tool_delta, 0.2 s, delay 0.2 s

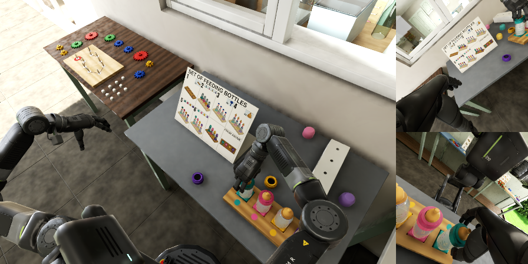R 106 829 351, -1 100 0, -74 -1 -67, 60, tips 15 9 124, 24 84 125, 6 85 125, -10 41 66, -21 39 59. L -462 682 492, 1 100 0, -72 0 -69, 96, tips 15 12 123, 21 -106 124, 4 -106 125, -13 -107 122, -28 -104 102. Base. Camera 974, -8 81 58, 100 10 0

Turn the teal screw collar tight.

R500499500501501485501t500500500i500500500m500500500r500500500l500500500 L501500499 B500500500
